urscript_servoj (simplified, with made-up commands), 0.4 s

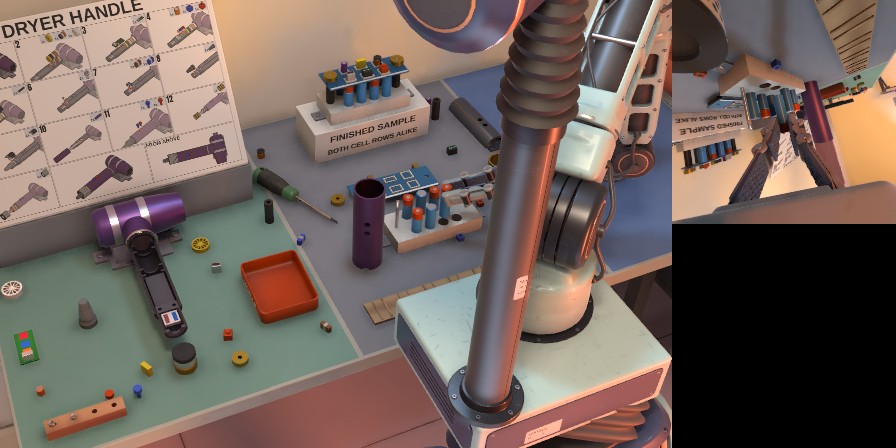R joints 50 53 -5 122 65 73 3, 371 -82 96, 45 80 -39, -87 49 0, 16. Torso joints 346. Base. Camera -633 562 1125, 67 -29 -68, -39 -92 0
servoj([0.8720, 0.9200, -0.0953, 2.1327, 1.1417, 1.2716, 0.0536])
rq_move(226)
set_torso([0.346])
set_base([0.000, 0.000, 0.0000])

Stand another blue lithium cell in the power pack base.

servoj([0.8851, 0.9515, -0.0895, 2.1255, 1.1538, 1.2723, 0.0282])
rq_move(255)
